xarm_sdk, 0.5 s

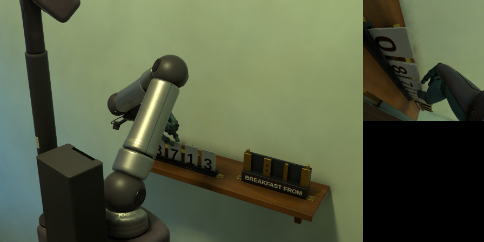R 479 234 91, 18 -73 -66, 97 24 0, 9, tips 15 30 124, 15 64 125, 6 43 74, -10 40 66, -21 39 59. Camera -673 -927 935, 65 63 -43, 70 -71 0
arm.set_servo_cartesian([478.8, 234.0, 90.6, -179.7, 48.4, 103.9])
arm.set_gripper_position(77)
arm.move_thumb(15.2, 29.8, 124.4)
arm.move_index(15.1, 63.6, 125.4)
arm.move_middle(6.1, 43.4, 74.4)
arm.move_ring(-9.8, 40.3, 66.0)
arm.move_little(-20.9, 38.7, 59.2)

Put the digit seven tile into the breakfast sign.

arm.set_servo_cartesian([478.8, 234.5, 82.5, -179.9, 48.3, 103.9])
arm.set_gripper_position(37)
arm.move_thumb(15.2, 34.7, 124.4)
arm.move_index(16.1, 58.6, 125.4)
arm.move_middle(6.0, 43.2, 74.8)
arm.move_ring(-10.2, 40.4, 66.6)
arm.move_little(-20.7, 38.7, 59.3)
